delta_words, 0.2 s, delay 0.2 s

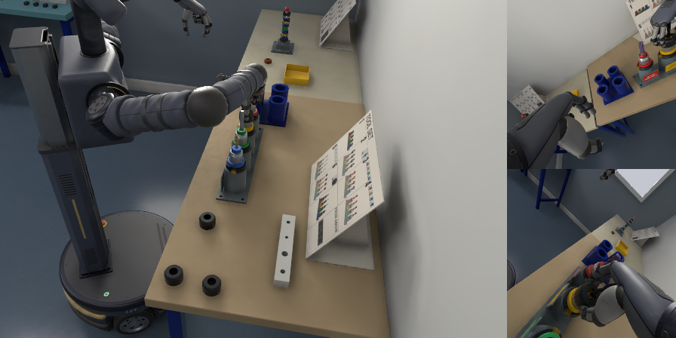R 20 762 1198, 0 100 0, -2 0 100, 42, tips 15 18 124, 24 75 126, 5 75 125, -10 41 58, -21 40 52. L -185 633 1550, 0 100 0, -100 0 -5, 46, tips 15 -16 124, 24 -77 125, 6 -78 125, -10 -40 66, -21 -39 59. Base. Camera 937, 4 65 76, 100 -6 0

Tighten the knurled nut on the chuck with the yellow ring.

R up 1 cw 33 close 15t502523495i498488498m500488497r499502498l500502498 L down 1 away 1 open 1t500500500i500500500m500500500l501500500 B500500500
